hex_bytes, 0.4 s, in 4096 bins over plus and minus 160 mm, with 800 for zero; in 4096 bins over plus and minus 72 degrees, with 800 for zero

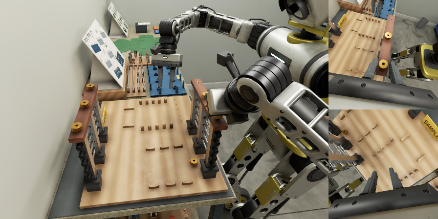R 4 400 749, -6 95 -30, -95 5 32, 34. L 135 309 434, -8 75 66, 99 0 13, 34. Base. Camera 1419, 0 57 82, 100 1 0

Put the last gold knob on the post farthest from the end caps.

A1D7DE98388885B6E4BB08BE7F773A84E776725B1C800800800
